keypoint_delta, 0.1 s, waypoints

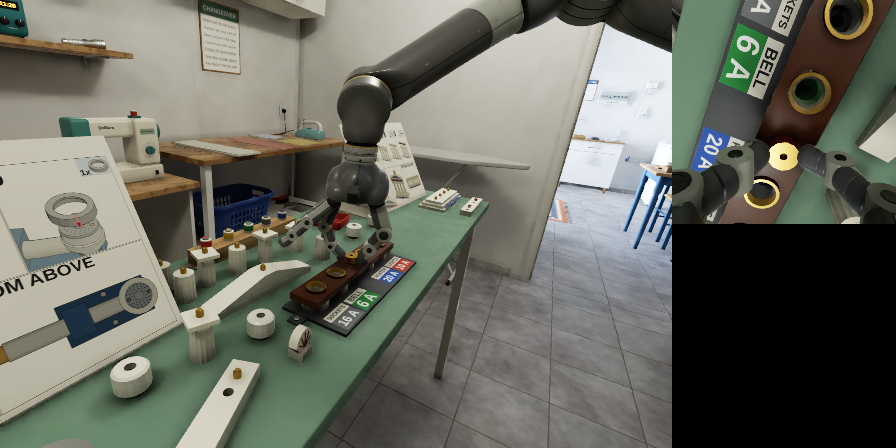R 49 277 611, 0 100 0, -98 0 19, 22, tips 0 -24 176, 30 126 156, 0 21 177, -30 126 156. Base. Camera 340, 2 34 94, 100 -7 0

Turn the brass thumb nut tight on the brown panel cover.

R501500502507501498494501500t500497500i500500500m500505500r500500501
